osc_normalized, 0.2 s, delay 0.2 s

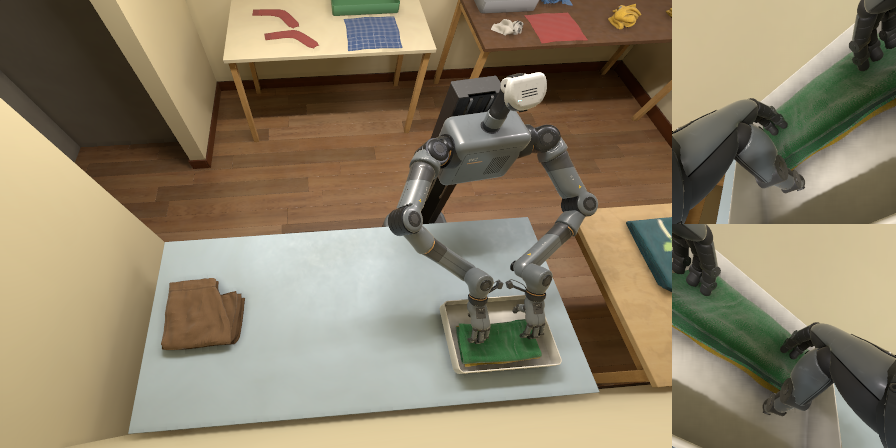R 660 -138 58, 11 -1 -99, 99 -10 11, 77, tips 16 0 124, 28 92 125, 6 94 125, -17 93 121. L 678 41 57, 10 0 -99, -99 9 -10, 77, tips 16 0 124, 28 -93 125, 6 -93 125, -17 -93 121. Base. Camera 788 -698 1329, -46 8 -88, 18 98 0

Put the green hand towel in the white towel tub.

[0.004, 0.000, 0.087, -0.007, 0.038, 0.001, -0.49, 0.000, 0.030, 0.005, 0.000, -0.013, 0.000, 0.000, -0.001, -0.006, 0.000, -0.024, 0.000, 0.007, -0.001, 0.085, -0.002, 0.037, 0.005, -0.48, -0.005, 0.000, 0.000, 0.000, 0.000, 0.000, 0.000, 0.001, 0.000, 0.000, -0.005, 0.000, 0.000, 0.000, 0.000]
